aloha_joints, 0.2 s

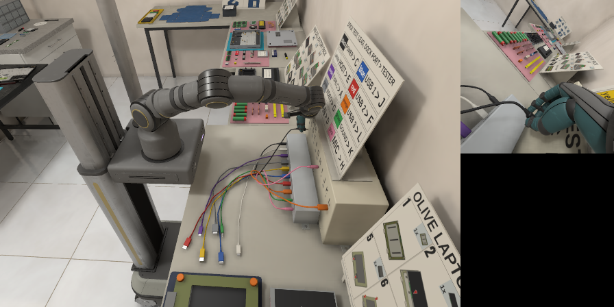R joints 26 59 50 75 -6 53 -84, 552 144 136, 5 0 -100, 0 100 0, 5, tips 13 29 104, 20 47 105, 4 47 105. Torso joints 585. Base. Camera 390 -709 776, -10 74 -67, 100 8 -5
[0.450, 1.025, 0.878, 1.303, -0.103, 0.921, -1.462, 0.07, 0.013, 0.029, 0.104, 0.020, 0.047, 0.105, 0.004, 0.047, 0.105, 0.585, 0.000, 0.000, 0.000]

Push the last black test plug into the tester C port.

[0.433, 1.047, 0.873, 1.262, -0.108, 0.927, -1.470, 0.00, 0.015, 0.050, 0.096, 0.018, 0.037, 0.101, 0.004, 0.037, 0.099, 0.585, 0.000, 0.000, 0.000]
